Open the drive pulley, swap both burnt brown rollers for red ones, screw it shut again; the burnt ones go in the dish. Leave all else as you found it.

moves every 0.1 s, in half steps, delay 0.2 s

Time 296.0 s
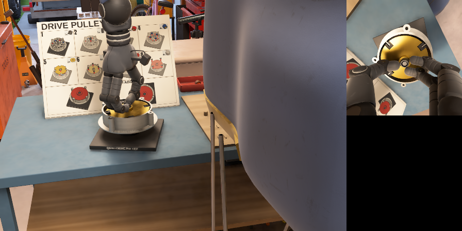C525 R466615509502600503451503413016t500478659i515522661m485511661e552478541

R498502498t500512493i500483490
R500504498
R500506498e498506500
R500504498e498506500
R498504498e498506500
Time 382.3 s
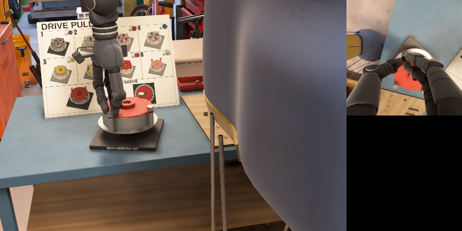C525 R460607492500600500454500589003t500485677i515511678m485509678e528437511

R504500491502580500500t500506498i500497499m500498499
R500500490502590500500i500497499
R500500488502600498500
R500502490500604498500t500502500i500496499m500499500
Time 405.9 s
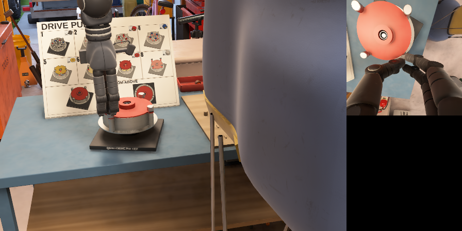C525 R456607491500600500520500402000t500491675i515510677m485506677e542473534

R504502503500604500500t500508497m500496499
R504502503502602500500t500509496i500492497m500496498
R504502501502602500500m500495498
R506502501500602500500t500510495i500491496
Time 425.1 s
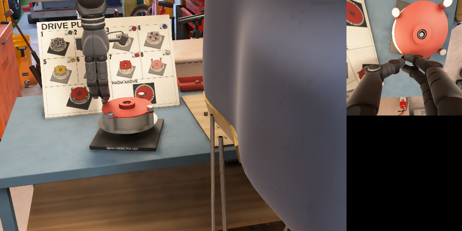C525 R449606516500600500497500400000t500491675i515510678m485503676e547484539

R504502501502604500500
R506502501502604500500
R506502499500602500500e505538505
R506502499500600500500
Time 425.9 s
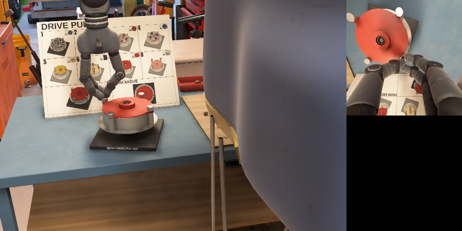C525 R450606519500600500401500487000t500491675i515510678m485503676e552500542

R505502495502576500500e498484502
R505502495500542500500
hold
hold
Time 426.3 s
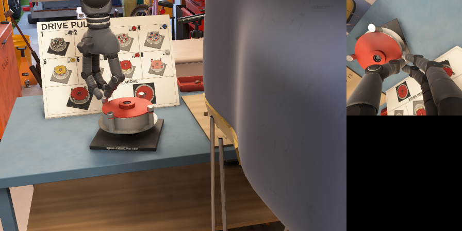C525 R451606518500600500415499553000t500492675i515510678m485504676e554501542

hold
R501500496500498498500t500508496i500490495m500497498e495488497
R500500498500492498500t500503498i500494497m500501500e491476496
R498498498500474498500t500497501i500499499m500506502e486472497
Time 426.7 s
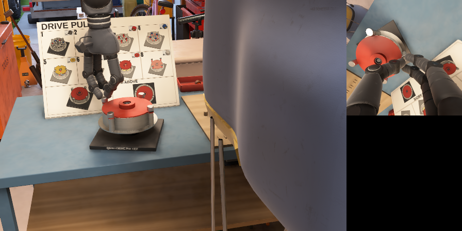C525 R452606518499600500421499562000t500492675i515511678m485504676e554501542

R498498498500452498500t500494502i500502500m500508502
R496498499500426500500t500494502m500507502
R492498498500410500500
R493496496500402500500i500501500
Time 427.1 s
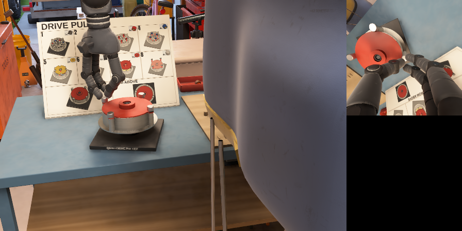C525 R451606518500600500411500546000t500490675i515512678m485509677e553496542

R493496496500400500500
R493498494498398500500e486462491
R493498493498398500500e482458488
R493496493500398500500e480458486
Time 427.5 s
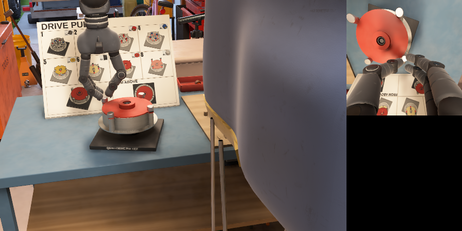C525 R450606518500600500402500479004t500486676i515513678m485512678e550490541

R495498493500396500500e482462486
R498498491500394500500
R498496491500394500500
R500498490498394500500e481456482
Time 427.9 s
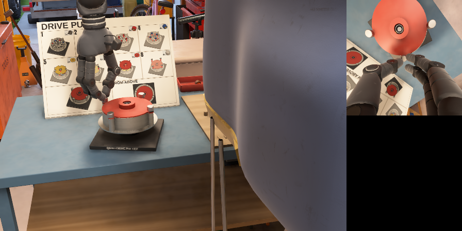C525 R449607517500600500444500417005t500486676i515513678m485513678e546480538

R500498492498394500500e485454483
R502496492498394500500e484454480
R504498491498392500500e487454481
R506496493500392502500e486452479
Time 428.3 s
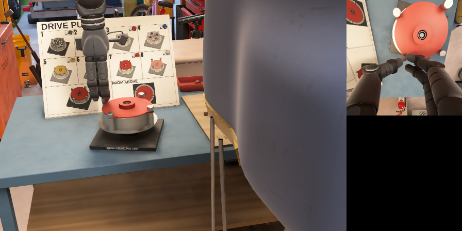C525 R449606516500600500519500402005t500486676i515513678m485513678e543470534

R507496493500394500500e484454476
R509496496500394500500e483454474
R509498496498394500500e481456472
R506496499498394500500e482456470
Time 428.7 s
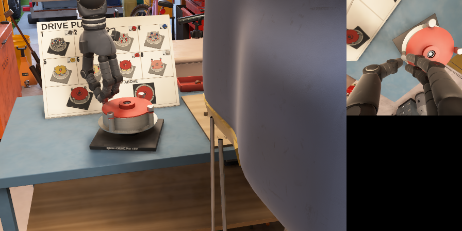C525 R450606514500600501583500445005t500486676i515513678m485513678e539459529

R506498499498392500500
R508496502498392500500
R508496502498390500500e479456463
R505496505500388502500e474456458
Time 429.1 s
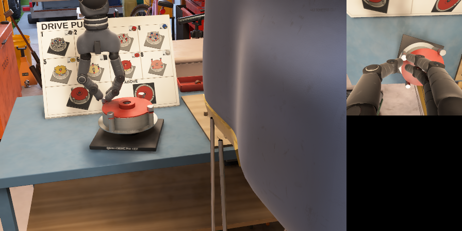C525 R451606514501600500598499520005t500486676i515513678m485513678e535449522

R505498505500388500500
R503498505500396500500
R502498502498408500500
R501498504498414500500
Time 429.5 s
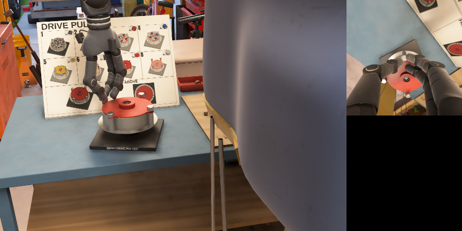C525 R452606515500600501552499585005t500486676i515513678m485513678e529439512

R501500504498416500500e492500490
R501498506500416500500e503508507
R499500504500422500500e507518518
R500498502500452500500
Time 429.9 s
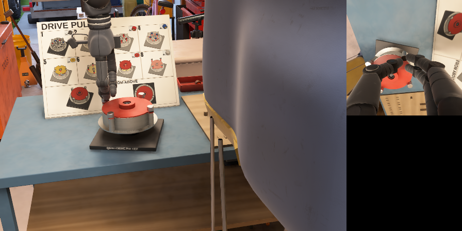C525 R452607516500600500489500599005t500486676i515513678m485513678e525435506

R502498498500482500500
Ri500499500
hold
R500498498500502500500t500504500i500496500m500496500
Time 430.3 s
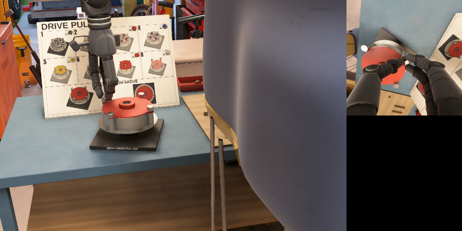C525 R452607517500600500453500588005t500486676i515513678m485513678e526436507

R500500498i500495500m500495500e507516518
R500500498500506500500t500504500i500500499m500495500e513522527
R501500496500520500500t500502499i500497498m500499499e521530537
R501502494500536500500t500504498i500496498m500499499e532544551
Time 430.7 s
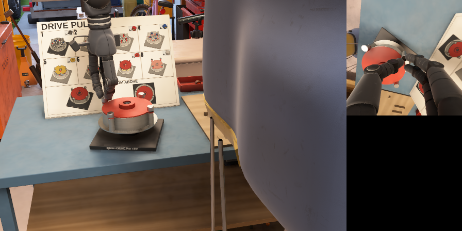C525 R452607517500600500453500588000t500488677i515512679m485510678e526437508

R501500494500560500500t500504498i500494499m500498499e539554561
R504500493500582500500
R502500490502596500500
R502502488502604500500t500503499
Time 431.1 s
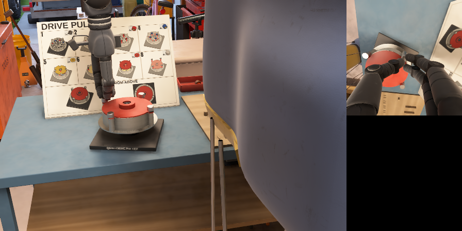C525 R452607517500600500471500596000t500490676i515511678m485508677e533444518

R498502487500608500500i500495498m500498499
R498502487500610498500t500504499
R496502489500610498500t500505498i500494497
R496502489500610500500i500493498m500497499
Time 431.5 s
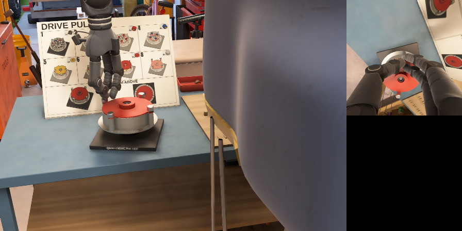C525 R452607516499600500549500587000t500492675i515510678m485507677e539454527

R496502491500610500500t500506497i500492497
R496502491500608500500t500507497m500496498e507556518
R493504493500606498500t500508496i500492496m500496498
R493504494500600498500
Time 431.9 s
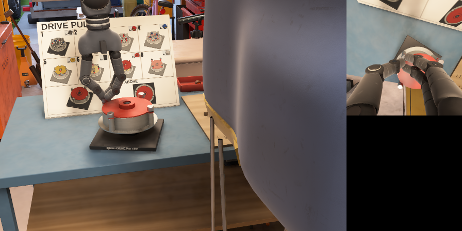C525 R451607515499600500594500535000t500492675i515510678m485506677e544465533

R495502495500592500500t500510496i500491496m500496498
R495502497500588500500e506534509
R494502499500592500500t500511495i500490496m500495498e499528504
R496502499500600500500
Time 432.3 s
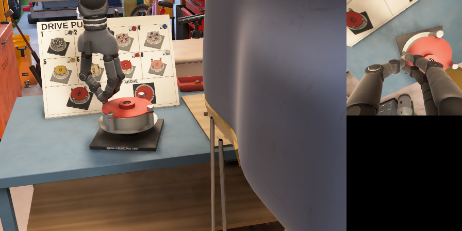C525 R450607515500600501589500455000t500491675i515510678m485504676e545475536

R496502499500604500500t500510495
R498504502500606500500e505550507
R498502502500606500500
R500502502500604500500
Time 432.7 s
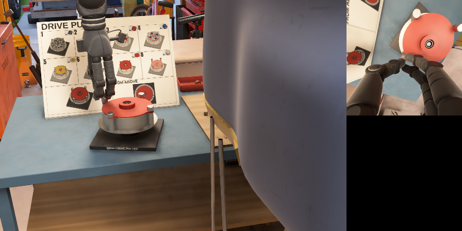C525 R449607516500600501538501408000t500491676i515510678m485504676e547482538

R502502502500604500500
R504502503500606500500
R504502501500606500500e509538506
R506502499500604500500
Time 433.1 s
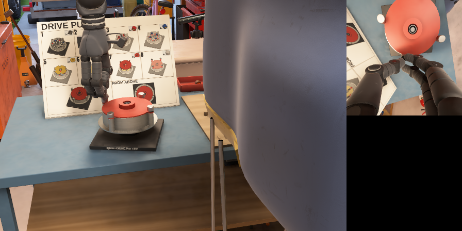C525 R448607517500600500464500407000t500491675i515510678m485504676e549491540

R506502499502602500500
R507502497500600498500
R507502495500600498500
R507502495500600500500e506532501
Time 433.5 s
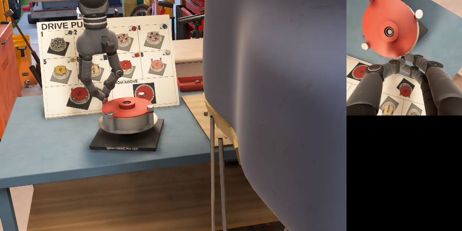C525 R449607518500600500414500449000t500491675i515510678m485504676e552498541

R507502493500596500500e502496502
R507502493500592500500e502494502
R507502493500582498500e500514500
R504502493500550498500e500518498
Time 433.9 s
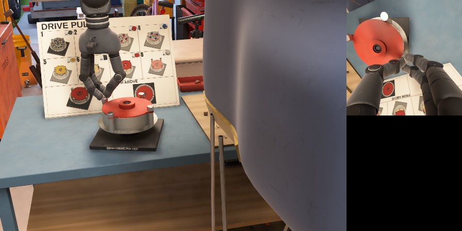C525 R451607519500600500404500527000t500492675i515510678m485504676e553502542

Re498510498
R501502494500504500500
hold
hold
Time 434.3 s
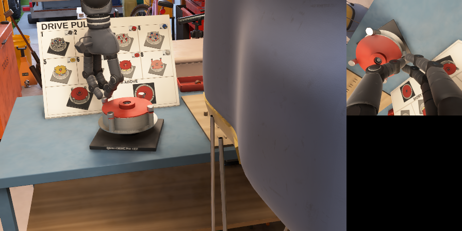C525 R452607518500600500421500561000t500492675i515511678m485504676e554503542

R501502496500496498500m500496498e495492497
R499500496500492498500t500505497i500492497m500499499e493474496
R499500496500474498500t500498500i500498499m500505501e493470496
R496498497498452500500t500494501i500502500m500508502
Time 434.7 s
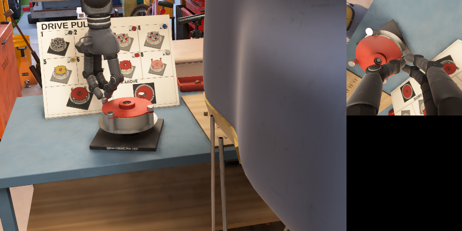C525 R452606518500600500421499561000t500492675i515511678m485504676e554502542

R495498497498428500500t500493502m500507502
R494498499500410500500t500494502i500502500
R493498496500402500500t500498501i500501500
R493496496500400500500
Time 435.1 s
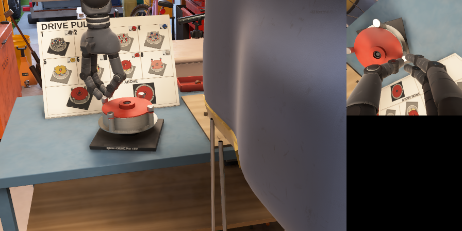C525 R451606518500600500405500533001t500488676i515512678m485511677e553497542

R493496496500398500500e486460491
R493498494500398500500e482456488
R495498493498398498500
R496498491498398500500
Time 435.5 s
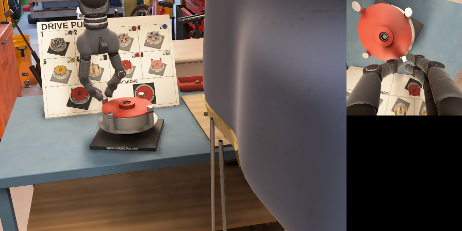C525 R450607518500600500408500461005t500486677i515513678m485512678e550489540

R496498491500398500500
R500496490500396500500e484458487
R500498490500394500500e483454484
R500498490498394500500e487456485
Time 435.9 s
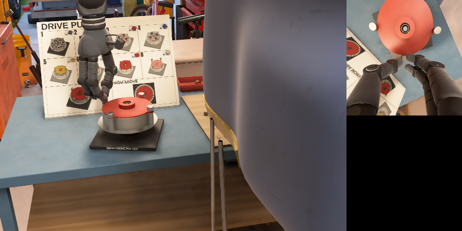C525 R449607517500600500460500408005t500485677i515513678m485512678e546481538

R502498492498394500500e485458483
R504496493498394500500e489454484
R506498491498394500500e486454481
R507498493500394500500e486454479
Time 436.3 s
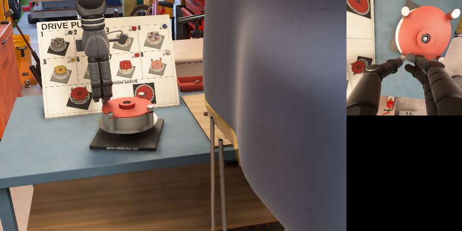C525 R449607515500600500536500407005t500485677i515513678m485512678e543470534

R507496495500392500500e486452477
R507496495498392500500
R509496498498394500500
R508498500498394500500e484452470
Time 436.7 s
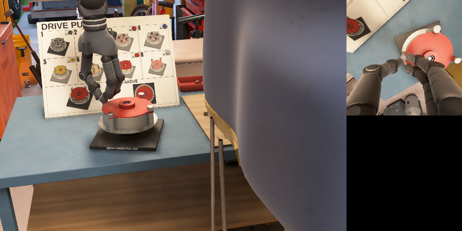C525 R450607514500600501592500460005t500485677i515513678m485512678e539460529

R506498501498394500500e478454465
R505496503500394500500
R505496503498392502500
R505496505498390500500
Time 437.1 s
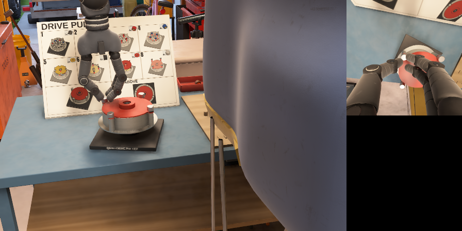C525 R452607514501600500593499537005t500486677i515513678m485512678e535449522

R505498507500388500500e469462453
R503498505500388500500
R501498504498394500500
R499500504498404500500e479490473
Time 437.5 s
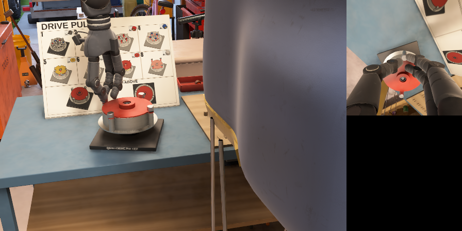C525 R453607515500600501537499593005t500486677i515513678m485512678e529440513

R499500506500412500500e496504499
R501500504500434500500
R502498500500468500500
R500498498500492500500
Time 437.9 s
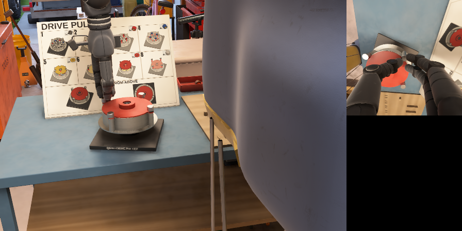C525 R452607517500600501466500594005t500486677i515513678m485512678e525436506

hold
hold
hold
R500498498500502500500t500505500m500496500e509514518
